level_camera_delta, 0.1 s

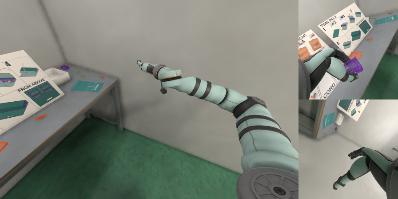R 18 248 536, 7 26 96, -98 -18 11, 81, tips 13 -10 103, 18 89 104, 3 90 105. L -543 364 45, 23 95 23, 71 0 -70, 38, tips 13 -12 105, 18 -62 105, 4 -63 105. Base. Head -25 31. Camera 521, 6 67 74, 100 -9 0

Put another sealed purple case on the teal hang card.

R520498528465531526500t500500500i500500500m500500500 L500500500500501500485t500491499i500505500m500503500 E501500
